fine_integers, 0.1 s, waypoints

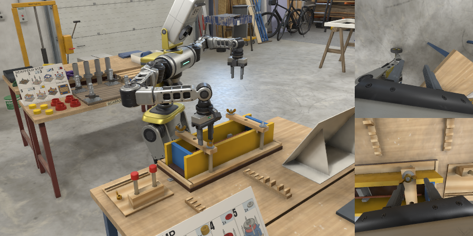R 388 -407 992, 2 0 -100, -32 -95 -1, 51. L 268 399 1031, 0 0 -100, 99 -15 0, 50. Base. Camera 857 -1526 1604, -43 81 -39, 89 45 -5
38752,-40715,99205,-30928,5087,-239,5129,26838,39939,103100,23794,20483,25,5034,0,0,0

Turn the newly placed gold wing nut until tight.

42146,-41937,99305,-30938,4744,-233,5177,26856,39942,103084,23868,20377,19,5034,5,4,1
